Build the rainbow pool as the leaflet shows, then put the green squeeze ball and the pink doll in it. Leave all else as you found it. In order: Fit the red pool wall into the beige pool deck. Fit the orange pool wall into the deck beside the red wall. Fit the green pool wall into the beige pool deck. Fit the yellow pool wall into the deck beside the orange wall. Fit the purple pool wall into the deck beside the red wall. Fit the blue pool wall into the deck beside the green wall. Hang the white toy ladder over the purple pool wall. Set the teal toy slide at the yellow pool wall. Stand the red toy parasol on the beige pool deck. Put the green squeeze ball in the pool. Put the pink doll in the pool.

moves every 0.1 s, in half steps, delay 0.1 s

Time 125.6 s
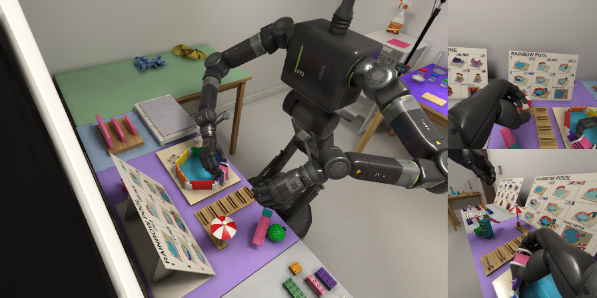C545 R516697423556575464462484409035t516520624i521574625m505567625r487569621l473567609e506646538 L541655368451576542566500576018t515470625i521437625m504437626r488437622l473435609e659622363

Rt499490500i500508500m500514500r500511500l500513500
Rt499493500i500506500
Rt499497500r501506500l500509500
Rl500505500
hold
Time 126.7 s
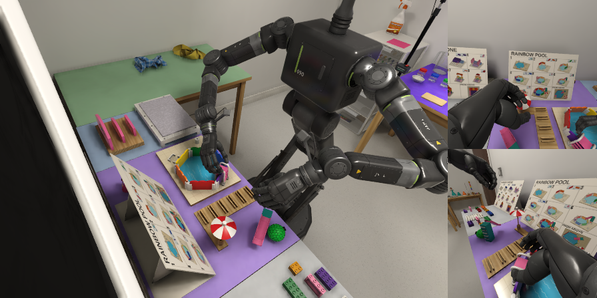C545 R516689423555575463462484409053t515513624i521581625m505581625r487581621l473583609e503640539 L541655368451576542566500576018t515470625i521437625m504437626r488437622l473435609e659622363

R500456502
R500476504m499500500
hold
hold
hold
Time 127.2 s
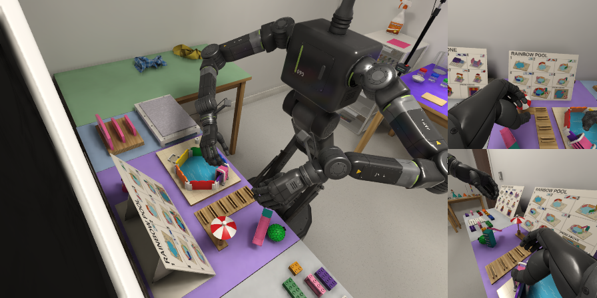C545 R516682423555575464462484409053t515513624i521581625m504581625r487581621l473583609e501637540 L541655368451576542566500576018t515470625i521437625m504437626r488437622l473435609e659622363

B501506507
B503517521
B504530538
B505541552
B506549562
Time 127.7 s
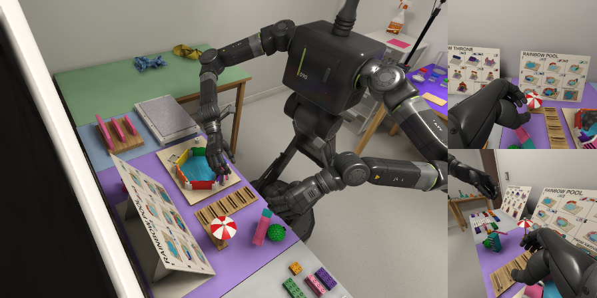C545 R528682405559574469471484406053t515513624i521581625m504581625r487581621l473583609e502637518 L558655352448577537557500582018t515470625i521437625m504437626r488437622l473435609e677622359

B506553566
B506552564
B505546557
B504535545
B502522529
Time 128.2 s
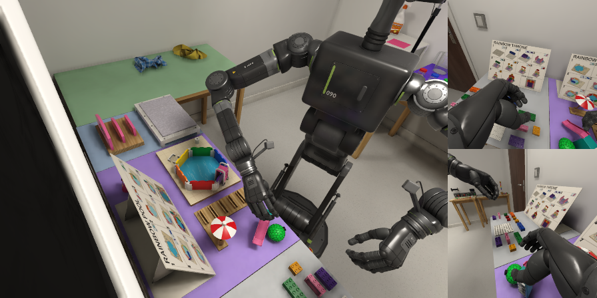C545 R563682365564575484493484401053t515513624i521581625m504581625r487581621l473583609e511637472 L604656321440576525538500593018t515470625i521437625m504437626r488437622l473435609e717622355

B501508511
hold
hold
hold
hold
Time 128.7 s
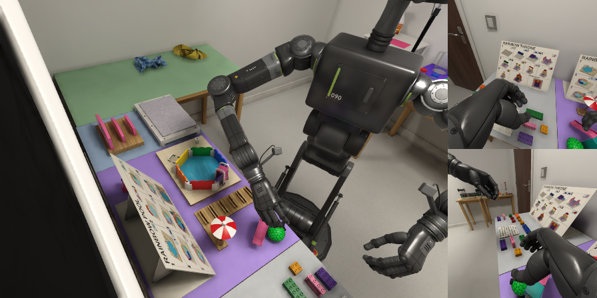C545 R564682364565574484495484401053t515513624i521581625m504581625r487581621l473583609e512637469 L606655321440577523536500593018t515470625i521437625m504437626r488437622l473435609e720622355

hold
hold
hold
hold
R497498506500508500500i500499500r500499500
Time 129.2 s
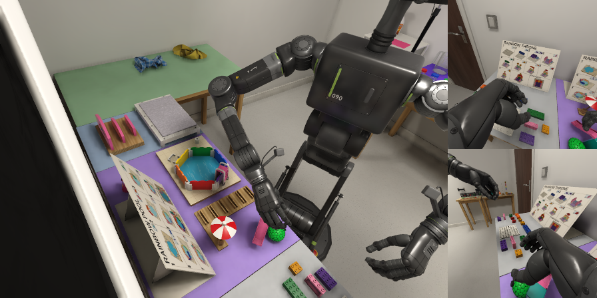C545 R566682363565575485495484401053t515513624i521581625m504581625r487581621l473583609e512637468 L607655320440576523536500593018t515470625i521437625m504437626r488437622l473435609e721622355

R497500508500518500500
R499500512500524500500e499506524
R500500516502528500500e513538537
R498498516502534502500
R494500515502538502500
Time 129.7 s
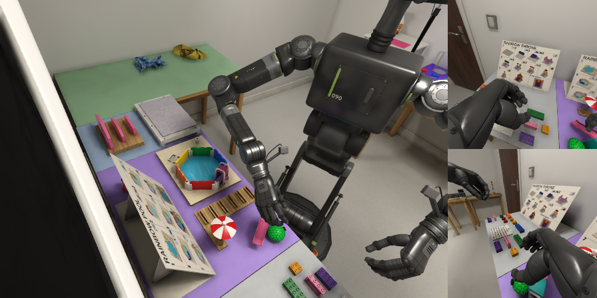C545 R565682366559575472474486405052t515513624i521580625m504581625r487581621l473583609e514643475 L607655320440576523536500593018t515470625i521437625m504437626r488437622l473435609e720622355

R492498515500540502500
R494500515500538502500
R496500515500538502500
R496500513500538500500
R496502513502538500500
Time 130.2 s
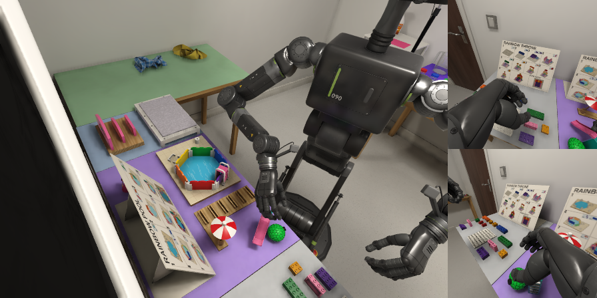C545 R563683368546576454443486419052t515513624i521580625m504581625r487581621l473583609e526659484 L607655320440576523536500593018t515470625i521437625m504437626r488437622l473435609e720622355

R496502515502538502500
R496500515502538502500
R496500513500538502500e550536498
R497500512500538502500
R497502512502538502500
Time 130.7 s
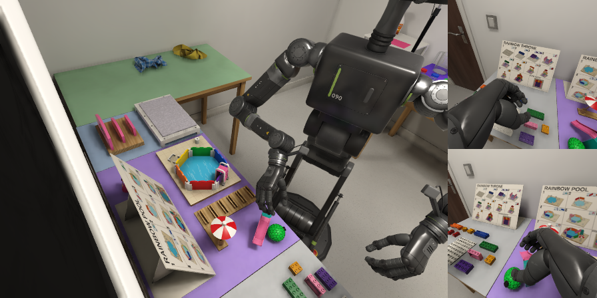C545 R561683371527577442418486444052t515513624i521580625m504581625r487581621l473583609e539669484 L607655320440576523536500593018t515470625i521437625m504437626r488437622l473435609e720622355

R496502513502538502500
R496500513502538502500
R497500512502538502500e552524478
R497502510502536502500e547520474
R495502511502538500500e549518474
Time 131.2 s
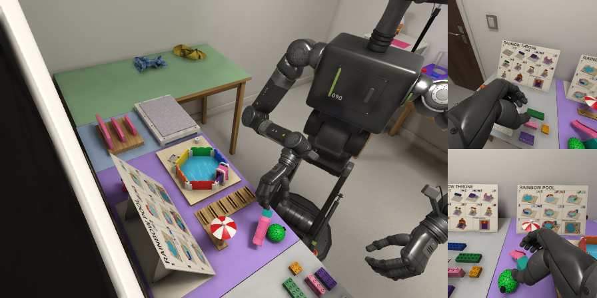C545 R560684374505578438404486474052t515513624i521580625m504581625r487581621l473583609e553677480 L607655320440576523536500593018t515470625i521437625m504437626r488437622l473435609e720622355

R496502513502538500500e551516472
R497500512502538502500e549512470
R497502510502538502500
R495500511502538502500
R495502511502538502500
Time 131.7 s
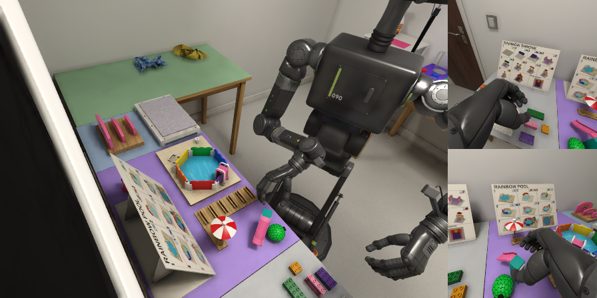C545 R558684377483579442401485508052t515513624i521580625m504581625r487581621l473583609e566680472 L607655320440576523536500593018t515470625i521437625m504437626r488437622l473435609e720622355

R495500509502536500500
R497500508500534500500
R497500508500526502500
R497500506502520502500
hold
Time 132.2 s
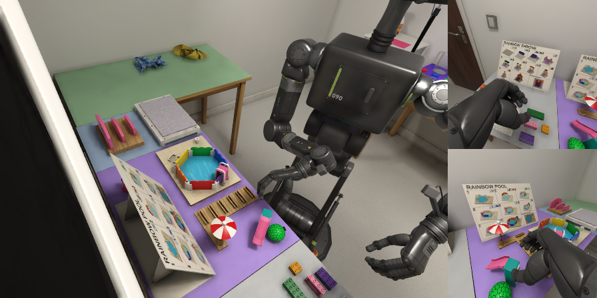C545 R557685379467580449407484534052t515513624i521580625m504581625r487581621l473583609e575680465 L607655320440576523536500593018t515470625i521437625m504437626r488437622l473435609e720622355

R498498502500504500500
hold
hold
R498500500
hold
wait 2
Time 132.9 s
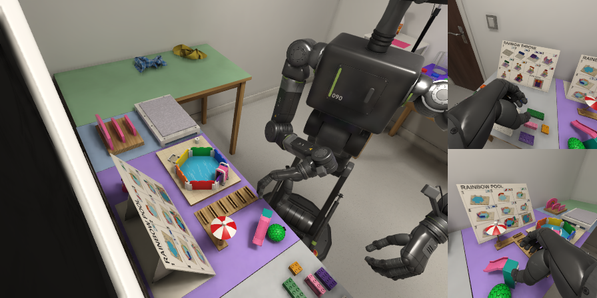C545 R556685379466580450408484536052t515513624i521580625m504581625r487581621l473583609e575680465 L607655320440576523536500593018t515470625i521437625m504437626r488437622l473435609e720622355

hold
hold
hold
R498500500e494498497
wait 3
R497516490500502498500
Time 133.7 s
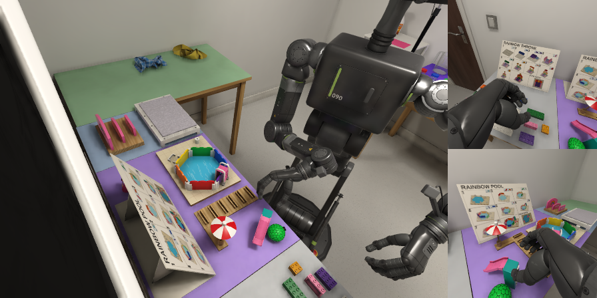C545 R556685379466580450408484536052t515513624i521580625m504581625r487581621l473583609e574679464 L607655320440576523536500593018t515470625i521437625m504437626r488437622l473435609e720622355

R496536480500504498500
R493550473e496496484
R493552473e488494483
R491546477e484494484
R494532485e491496489
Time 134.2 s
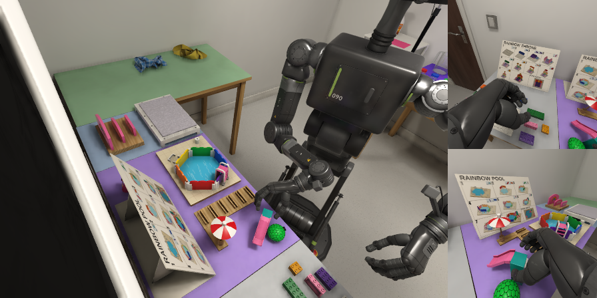C545 R555697373466580450409485538052t515513624i521580625m504581625r487581621l473583609e573678461 L607655320440576523536500593018t515470625i521437625m504437626r488437622l473435609e720622355

R497516492
hold
hold
Rt500503500i500497500m500497500r500497500l500498500
Rt500505500i500495500m500495500r500495500l500496500
Rm500495500
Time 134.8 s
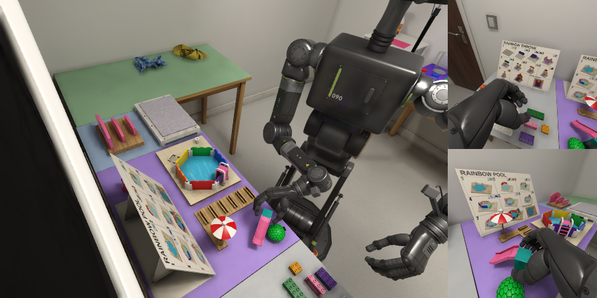C545 R555699371466580450409485538050t515514624i521579625m504579625r487579621l473582609e573678460 L607655320440576523536500593018t515470625i521437625m504437626r488437622l473435609e720622355

Rt500504500i500495500m500495500r500495500l500496500
Rt500504500i500495500m500495500r500495500l500496500
Rt500504500i500495500m500495500
Rt500504500i500495500m500495500r500496500l499496500
Rt500504500i500495500m500495500r500496500l499496500
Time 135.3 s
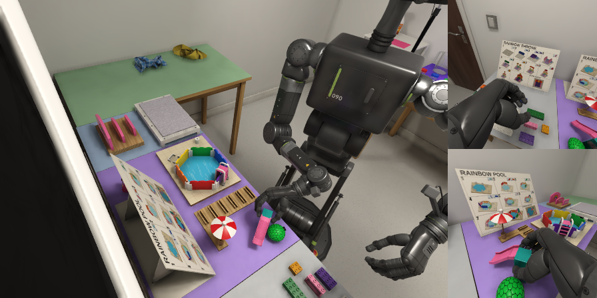C545 R555699371466580450409485538036t515521624i521571625m504571625r487572621l473576609e573678460 L607655320440576523536500593018t515470625i521437625m504437626r488437622l473435609e720622355

Rt500504500i500495500m500495500r500496500l500496500
Rt500499500i501500500m500495500r500496500l500495500
Rt500504499i500498499m500499499r500494500l500493500
Rt501512498i500494499m500498499l500493500
Rt501520495i499490497m501497498
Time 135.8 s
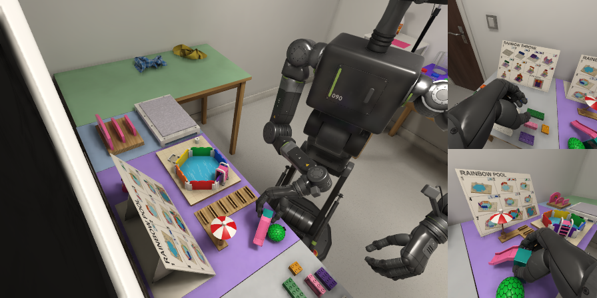C545 R555699371466580450409485538032t515521624i521568625m504567625r487565621l472568609e573678460 L607655320440576523536500593018t515470625i521437625m504437626r488437622l473435609e720622355

Rt501522494i500489497m501496498
Ri500488497m500495498l500498500
Rr500497499
R498494502t500520495
R496474502r501496499
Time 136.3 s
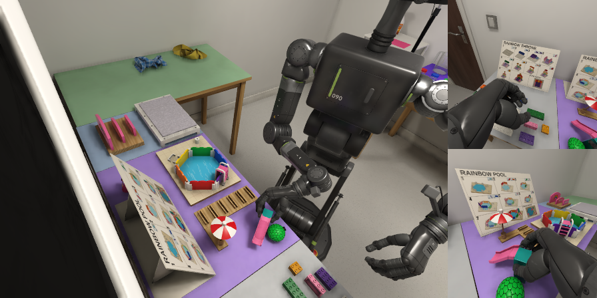C545 R555699371466580450409485538029t516524624i521568625m504567625r487565622l473564609e573678460 L607655320440576523536500593018t515470625i521437625m504437626r488437622l473435609e720622355

R493450507500498500500
R482426516498492500500
R467412530498486500500e452496520
R449418547496478500500e431496545
R433430559496470502500e416494573
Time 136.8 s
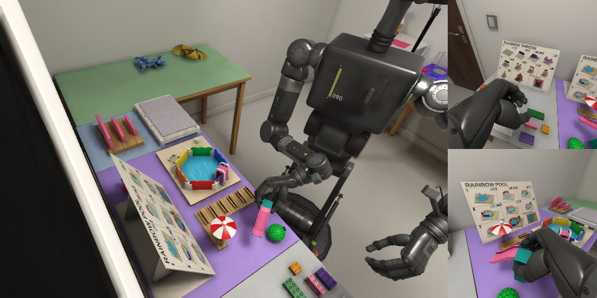C545 R550683375470580447406485531029t516523624i521568625m503567625r488565622l473564609e563677465 L607655320440576523536500593018t515470625i521437625m504437626r488437622l473435609e720622355

R424448568497466504500e409488600
R420460572495464505500e406474620
R418470574494462503500e404456639
R418478573494462503500e408432650
R416484573495462505500e413404658
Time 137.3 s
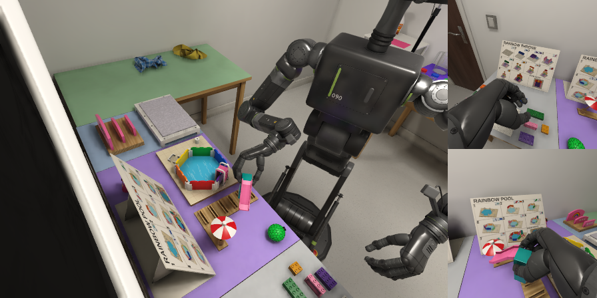C545 R530671393487577437401483500029t516523624i521568625m503567625r488565622l473564609e539668497 L607655320440576523536500593018t515470625i521437625m504437626r488437622l473435609e720622355

R416488575495462505500e419370661
R415492577495462505500e428338652
R418494573494464503500e443320624
R438496554496472502500e463352577
R458496535496480502500e477390539
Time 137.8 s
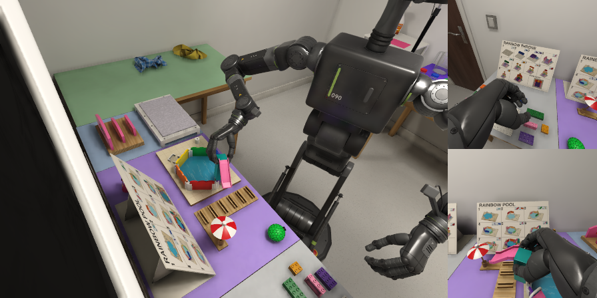C545 R510669412506573432407479469029t516523624i521568625m503567625r488565622l473564609e522630531 L607655320440576523536500593018t515470625i521437625m504437626r488437622l473435609e721622355

R465498526496484502500e482412520
R467498526498484502500e488424516
R467498528498484502500e494436513
R465502530498482500500
R460504535498480500500
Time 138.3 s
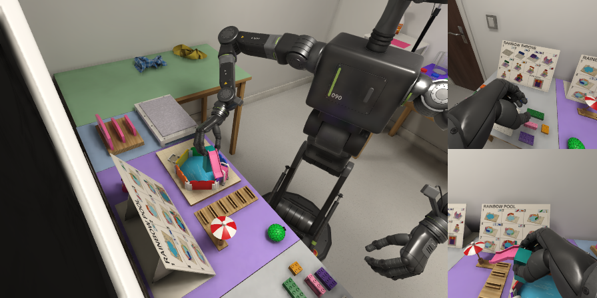C545 R501669419516572432414477455029t516523624i521568625m503567625r488565622l473564609e520612536 L607655320440576523536500593018t515470625i521437625m504437626r488437622l473435609e721622355

R453502540498480502500t499520495m501496500
R445500545497478504500
R432502555497470504500
R425506562494466503500e502512500
R431510559496466502500e490518485
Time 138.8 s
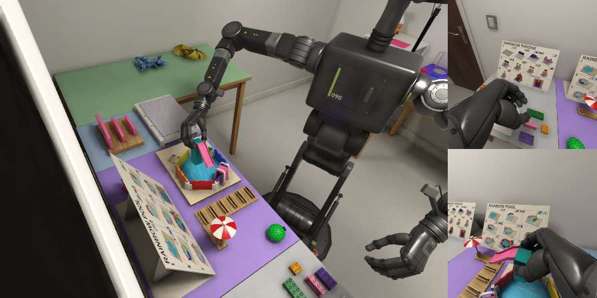C545 R487670431529571436427474437029t515523624i521567625m504567626r488565622l473564609e523612539 L607655320440576523536500593018t515470625i521437625m504437626r488437622l473435609e721622355

R440514554496470502500e478512472
R449512545496474502500e469500463
R456510538496480502500e478512470
R461508531498482502500e489536475
R467512528498484502500e495556474
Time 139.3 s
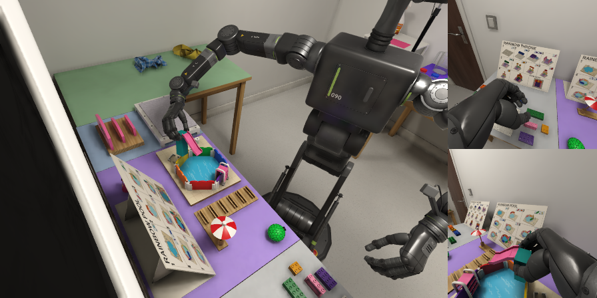C545 R473674444543569442444470423029t515523624i521567625m504567626r488565622l473564609e518617532 L607655320440577523536500593018t515470625i521437625m504437626r488437622l473435609e720622355

R467514526498484502500e496564466
R465526526498484502500e496578450
R463542529498482502500t501521494i499489497m500496498r500495498e489580425
R473552524500484500500
R485546510
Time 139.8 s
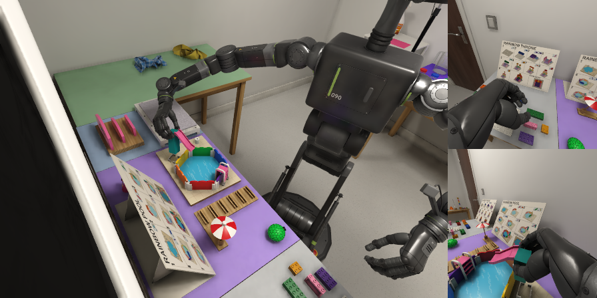C545 R464682453550569448457468416029t515523624i521567625m504567625r488565622l473564609e516635517 L607655320440577523536500593018t515470625i521437625m504437626r488437622l473435609e721622355

R496536502
R500522500
R502512500
R502504500
hold
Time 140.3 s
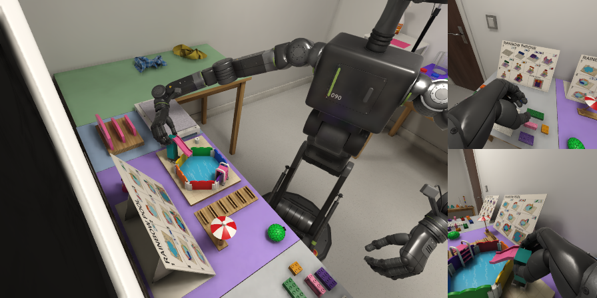C545 R463690453551569449459468415029t515523624i521567625m504567625r487565621l473564609e515638511 L607655320440577523536500593018t515470625i521437625m504437626r488437622l473435609e721622355

hold
hold
hold
R500498500498498500500
hold
R504498498502500500500
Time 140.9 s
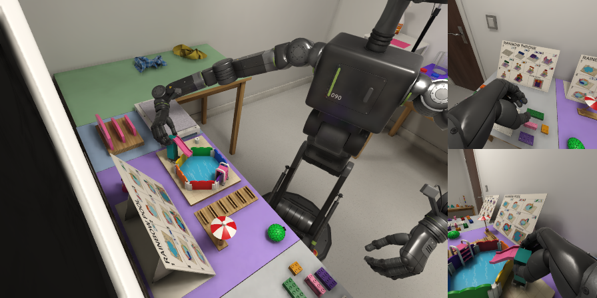C545 R463690453552569449459467415029t515523624i521567625m504567625r487565621l473564609e515638509 L607655320440577523536500593018t515470625i521437625m504437626r488437622l473435609e720622355

R507498495508502499500
R507500495
R504504498502500500500
R502506502
R499502504
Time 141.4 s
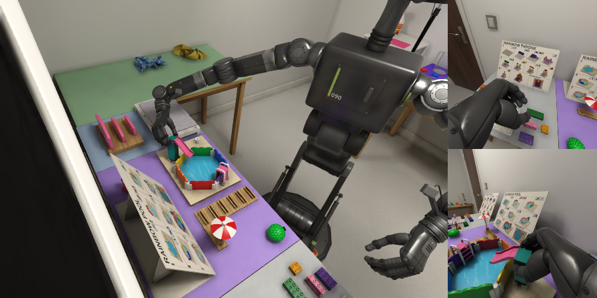C545 R464691453552570451459471414029t515523624i521567625m504567625r487565621l473564609e515638511 L607655320440577523536500593018t515470625i521437625m504437626r488437622l473435609e720622355

R500502502504500501500
R503502494510500503500
R505502489512500503500
R505502489512500503500
R503502490513500504500
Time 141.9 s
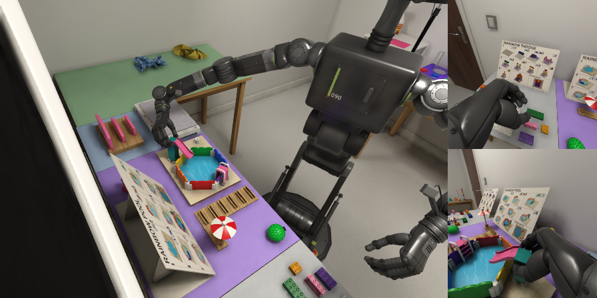C545 R464693452551574456459476412029t515523624i521567625m504567625r487565621l473564609e515637513 L607655320440577523536500593018t515470625i521437625m504437626r488437622l473435609e720622355

R503500490513500504500
R505502489510500503500
R505504489508500503500t499520494i500489497
R505506491508500503500
R503506496
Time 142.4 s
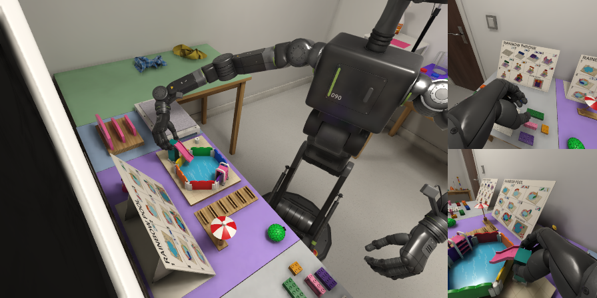C545 R464694449549579464460483410029t515523624i521567625m504567625r487565621l473564609e515635515 L607655320440577523536500593018t515470625i521437625m504437626r488437622l473435609e720622355

R502508498
hold
R500498500
R502498500
hold
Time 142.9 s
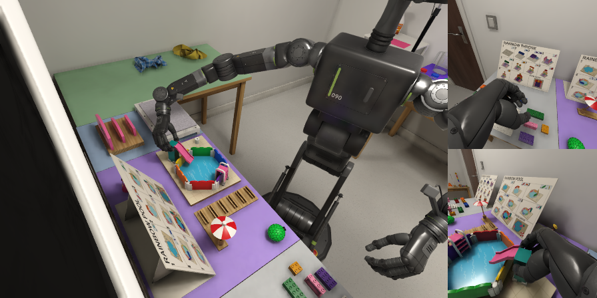C545 R464695449548580465460484410029t515523624i521567625m504567625r488565621l473564609e515635515 L607655320440576523536500593018t515470625i521437625m504437626r488437622l473435609e720622355

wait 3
Rt499519495i500490497m500497499r500496499
Rt499509498i500495499m500498500r500498499
Rt500499500i499500500m501500500r501500500
Ri500501500m500501500r500501500l500501500
Rt500499500i500502500m500502500r500502500l500502500
Rt500499500i500502500m500503500r500503500l500503500
Rt500497500i500503500m500504500r500503500l500504500
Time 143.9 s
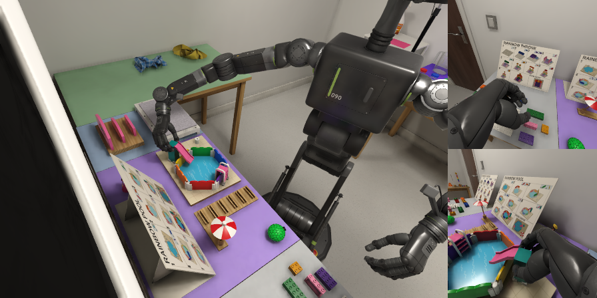C545 R465695449548580465460484410034t516521624i521570626m504569625r488567621l473565609e515635515 L607655320440577523536500593018t515470625i521437625m504437626r488437622l473435609e720622355

Rt500493500i500507500m500508500r500510500l500511500
Rt499495500l500512500
Rt499498500r500507500l500511500
Rm500502500r500503500
R502482500
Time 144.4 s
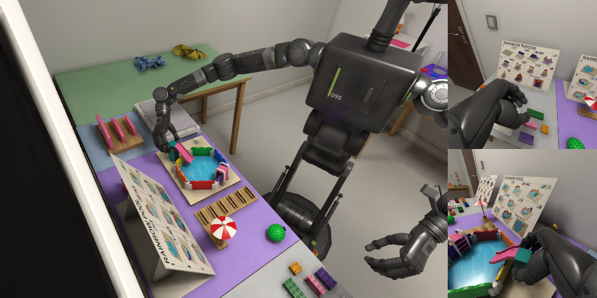C545 R465695449548580465460484410046t515516624i521577626m504577625r488577621l473580610e515635515 L607655320440577523536500593018t515470625i521437625m504437626r488437622l473435609e720622355

R502458500
R500444500
R500444500
R502462500
R502482498
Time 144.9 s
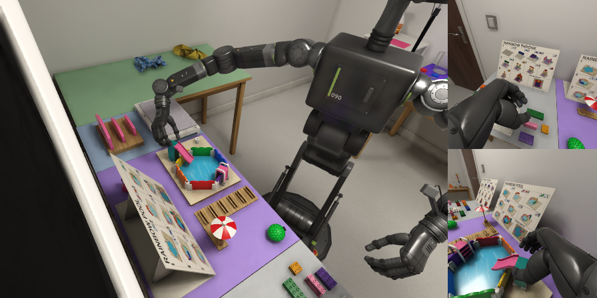C545 R465684449548580465460484410046t515516624i521577626m504577625r488578621l473580610e515628520 L607655320440577523536500593018t515470625i521437625m504437626r488437622l473435609e720622355

hold
hold
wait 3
R504496500
hold
hold
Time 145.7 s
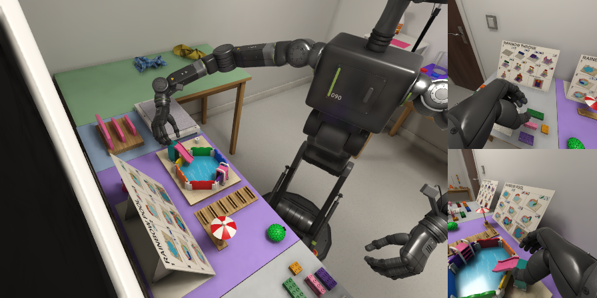C545 R465684449548580465460484410046t515516624i521577626m504577625r488578621l473580610e515627521 L607655320440577523536500593018t515470625i521437625m504437626r488437622l473435609e720622355

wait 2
Rt500497501i500505501m500502500r500498500
Rt500488501i501515501m500510501r500485494l501493499
Rt500478500i502520500m501520501r501470477l504472490
Rt500476498i502519499m502525500r502465454l506459468
Ri502515498m502519499r502479456l505469455
Rt500491498r501493472l501488464
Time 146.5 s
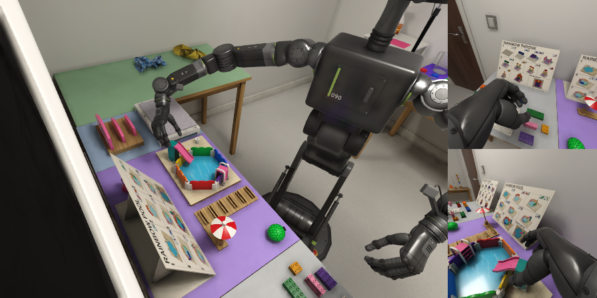C545 R465684449548580465460484410092t515493624i523600626m506600626r489542587l478544590e515627521 L607655320440577523536500593018t515470625i521437625m504437626r488437622l473435609e720622355

Rl500500481
hold
Rr500500496l501500497
Rr500501497
Rr500500498
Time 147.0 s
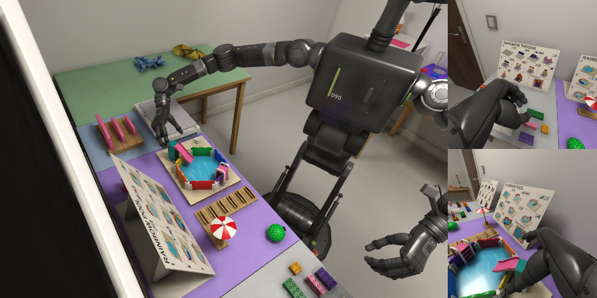C545 R465684449548580465460484410096t515488623i524604625m506606626r490540568l479539561e515627521 L607655320440577523536500593018t515470625i521437625m504437626r488437622l473435609e720622355

Rr500500499
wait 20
R513496476503498506500t500505501i500499500
R524494451506496513500t500512502i500494501m500494500
R539492425509492521500t500517501i500489500m500489499
R547490408509490525500t500514501m500489500
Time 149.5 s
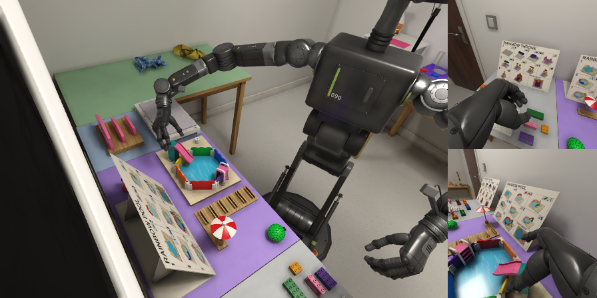C545 R468683443544584468463485408090t515495624i523597627m506603626r490540567l479539560e514625521 L607655320440577523536500593018t515470625i521437625m504437626r488437622l473435609e720622355

R552488397509488527500t500511500m500488500
R552488395508488529500t500511500i500495499m500488500
R554490395508488529500t500514500i500489500m500488500
R552492397509488527500t500512500i500488500m500488500
R552490397509488527500t500510500i500488500m500488500
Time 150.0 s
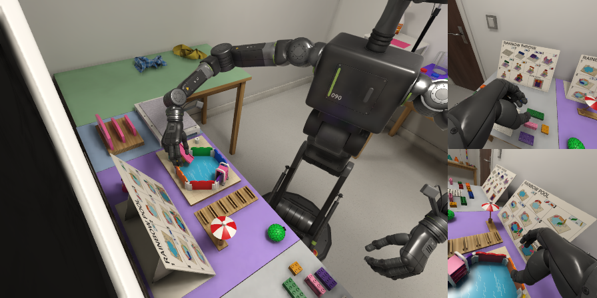C545 R481682416525595479477485404053t515516625i523585625m506584625r490540567l479539560e511627513 L607655320440577523536500593018t515470625i521437625m504437626r488437622l473435609e720622355

R552490399510488529500t500502500i500488500m500489500
R552490399510488529500t500502500i500495500m500495500
R552490397508488529500t500502500i500495500m500496500e505558411
R552490399508488529500t501504499m500498499r500500499l500500499e528588398
R552494401510490529500t500501500m500498500e538586386
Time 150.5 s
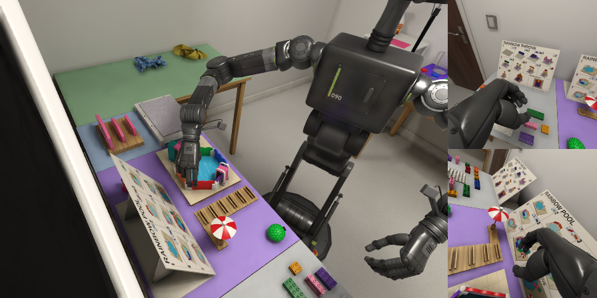C545 R493680389502599489492489401035t515522625i524572625m506571625r490540567l479539560e511639491 L607655320440577523536500593018t515470625i521437625m504437626r488437622l473435609e720622355

R550492399510490529500t501505499i500497499m500497499e538558382
R548492401510490529500t500499500i500499500m500500501e531530387
R549492403510490529500e527512394
R548494412509490527500
R538494431507490521500
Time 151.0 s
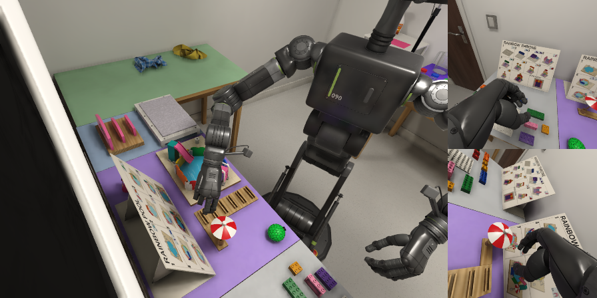C545 R506678363478597497503498400031t515524624i524570625m506570626r490540566l479539559e520647462 L607655320440576523536500593018t515470625i521437625m504437626r488437622l473435609e720622355

R525494455504494514500
R512496480501498508500
R503498496
hold
hold
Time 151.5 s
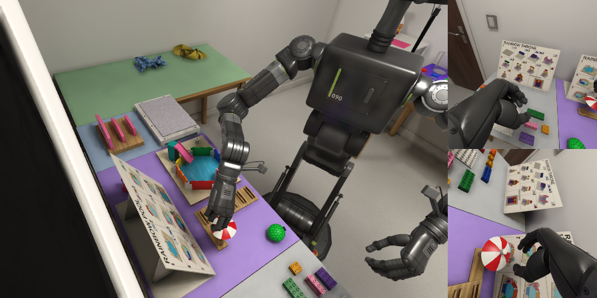C545 R510678354469595499506501400032t515523624i524570625m506570626r490540566l479539559e522646455 L607655320440576523536500593018t515470625i521437625m504437626r488437622l473435609e721622356

hold
hold
hold
R499498504
R497498506
hold
